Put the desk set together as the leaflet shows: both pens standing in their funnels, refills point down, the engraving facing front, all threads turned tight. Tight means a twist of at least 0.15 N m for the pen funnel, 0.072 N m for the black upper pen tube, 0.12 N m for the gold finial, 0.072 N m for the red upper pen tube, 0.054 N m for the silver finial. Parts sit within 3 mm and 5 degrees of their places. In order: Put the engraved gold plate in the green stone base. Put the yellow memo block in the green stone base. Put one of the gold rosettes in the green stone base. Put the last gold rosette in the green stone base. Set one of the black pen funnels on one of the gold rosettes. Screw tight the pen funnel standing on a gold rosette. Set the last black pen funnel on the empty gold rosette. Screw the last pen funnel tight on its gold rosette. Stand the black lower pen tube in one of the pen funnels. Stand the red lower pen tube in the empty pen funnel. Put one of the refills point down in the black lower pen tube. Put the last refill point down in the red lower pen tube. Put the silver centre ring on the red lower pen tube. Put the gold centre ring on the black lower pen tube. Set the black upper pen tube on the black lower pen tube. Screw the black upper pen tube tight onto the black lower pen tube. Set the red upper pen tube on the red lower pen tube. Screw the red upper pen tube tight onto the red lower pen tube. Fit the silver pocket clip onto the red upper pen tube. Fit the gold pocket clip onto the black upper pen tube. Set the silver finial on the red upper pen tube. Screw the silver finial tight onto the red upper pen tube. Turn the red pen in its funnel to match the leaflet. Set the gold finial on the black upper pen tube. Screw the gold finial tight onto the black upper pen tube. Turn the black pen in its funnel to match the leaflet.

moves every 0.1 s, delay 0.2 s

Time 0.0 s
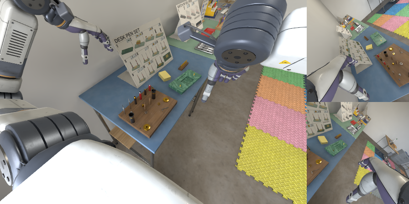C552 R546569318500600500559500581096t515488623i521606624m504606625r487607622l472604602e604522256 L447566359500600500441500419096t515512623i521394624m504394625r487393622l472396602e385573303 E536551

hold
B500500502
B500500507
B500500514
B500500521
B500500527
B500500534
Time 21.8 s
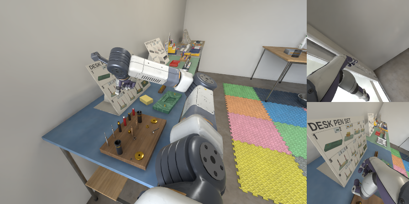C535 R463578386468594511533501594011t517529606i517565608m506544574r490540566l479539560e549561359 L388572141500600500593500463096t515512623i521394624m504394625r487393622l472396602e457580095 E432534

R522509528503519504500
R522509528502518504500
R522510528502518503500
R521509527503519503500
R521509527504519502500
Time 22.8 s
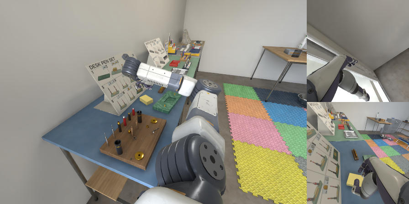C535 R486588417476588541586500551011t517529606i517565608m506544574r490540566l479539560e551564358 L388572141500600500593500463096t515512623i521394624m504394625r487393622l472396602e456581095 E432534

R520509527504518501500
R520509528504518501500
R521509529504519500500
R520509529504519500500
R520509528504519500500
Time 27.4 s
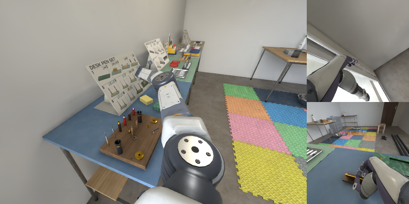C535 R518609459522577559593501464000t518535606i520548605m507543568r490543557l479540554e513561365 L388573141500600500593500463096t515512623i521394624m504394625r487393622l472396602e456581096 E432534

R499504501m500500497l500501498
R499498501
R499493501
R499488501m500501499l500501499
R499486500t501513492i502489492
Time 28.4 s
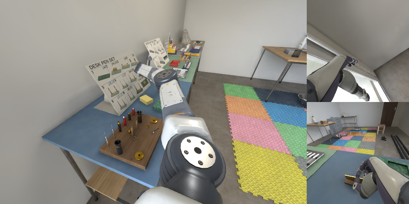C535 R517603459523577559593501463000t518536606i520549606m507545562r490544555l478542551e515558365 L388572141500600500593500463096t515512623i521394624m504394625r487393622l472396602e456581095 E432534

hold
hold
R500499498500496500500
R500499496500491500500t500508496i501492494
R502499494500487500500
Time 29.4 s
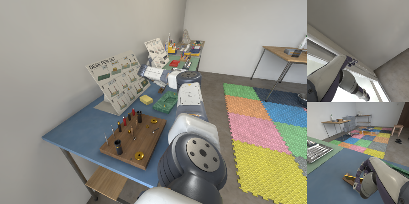C535 R517602455503577564600501494000t518536607i520549607m507545562r490544555l478542551e541559361 L388572141500600500593500463096t515512623i521394624m504394625r487393622l472396602e457581095 E432534

R501500492499481500500t501508496i502492494e533517484
R501499492499481501500e532517484
R501500491500481501500e530516483
R503499492500481500500e527515483
R502499492500481500500
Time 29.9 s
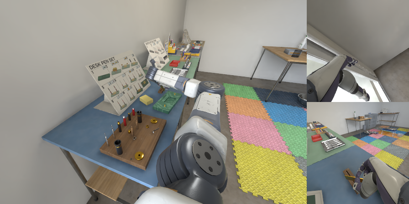C535 R517602450481578560596501529000t517536607i520549607m507545562r490544555l478542551e559567353 L388572141500600500593500463096t515512623i521394624m504394625r487393622l472396602e456581095 E432534

R501500492500481500500
R501499492500481501500
R501499492499481501500
R501499492499481500500
R501499493500481500500
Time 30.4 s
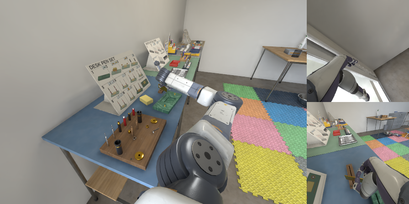C535 R517601445461578549579502561000t517536607i520549607m507545562r490544555l478542551e571574344 L388572141500600500593500463096t515512623i521394624m504394625r487393622l472396602e456581095 E432534

R501499493500481501500t501508496e513508486
R501500493499481501500i502491493e511508487
R501499493499481500500e509506489
R501499493500481500500t501509496
R501499493500481500500t501508496
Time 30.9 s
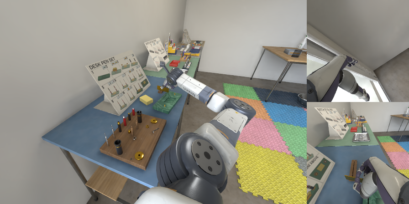C535 R517601441446578531553503585000t517536607i520549607m507545562r490544555l478542551e578577337 L388572141500600500593500463096t515512623i521394624m504394625r487393622l472396602e456581095 E432534

R500499493499481500500
R500499493499481500500
R500500493500481500500
R500500493500481500500
R500499493500481500500e495507504
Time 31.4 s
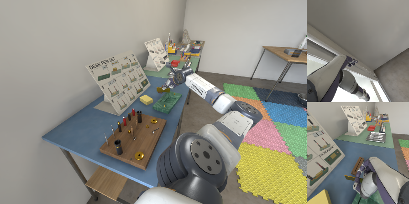C535 R516601436439578510520504598000t517536607i520548607m507545562r490544555l478542551e580577335 L388572141500600500593500463096t515512623i521394624m504394625r487393622l472396602e457581095 E432534

R499499493499481499500
R499499493499481499500
R499499493500481500500
R499499493500481500500
R499500493499480499500
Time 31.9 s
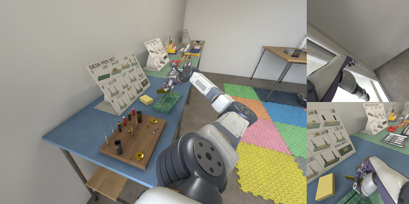C535 R516600431440579488485504599000t517536607i520548607m507545562r490544555l478542551e577579337 L388573141500600500593500463096t515512623i521394624m504394625r487393622l472396602e457581095 E432534

R498500493499481499500
R498499493500481500500
R499499493500481500500
R499499493500481499500
R498499493499481499500
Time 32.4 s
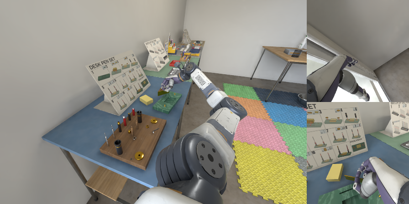C535 R516600427448579467451505587000t517536607i520548607m507545562r490544555l478542551e570577344 L388573141500600500593500463096t515512623i521394624m504394625r487393622l472396602e457581095 E432534

R498499493499481499500
R498499493500482500500
R498499493500484500500
R498499494500487500500
R499500496500490499500
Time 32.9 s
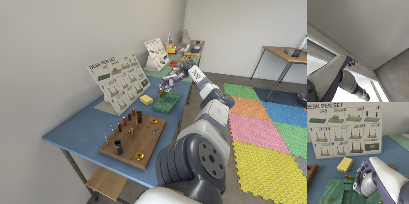C535 R515600422463579451425506566000t517536607i520548607m507545562r490544555l478542551e562572351 L388573141500600500593500463096t515512623i521394624m504394625r487393622l472396602e457581095 E432534

R500500498499493499500
hold
R499499500500499500500t501507497i502491492
R500500500
hold
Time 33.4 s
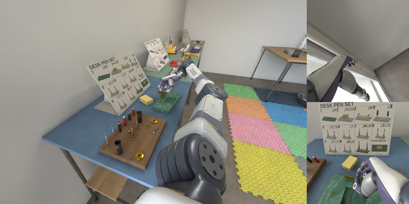C535 R515600421469579447418507557000t517536607i520548607m507545562r490544555l478542551e558569354 L388573141500600500593500463096t515512623i521394624m504394625r487393622l472396602e457581095 E432534

hold
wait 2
R500504499495499502500
R499508498490499505500
R498510498490499505500
R500506499492500504500
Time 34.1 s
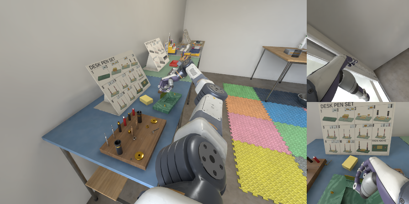C535 R515601420468576443418508556000t517535607i520548607m507545562r490544555l478542551e554567356 L388573141500600500593500463096t515512623i521394624m504394625r487393622l472396602e456581095 E432534

Rt501509496i502490491
R501499500t501511495i502489490
R501500500t501510496i502489491
Rt501507497i502491493
hold
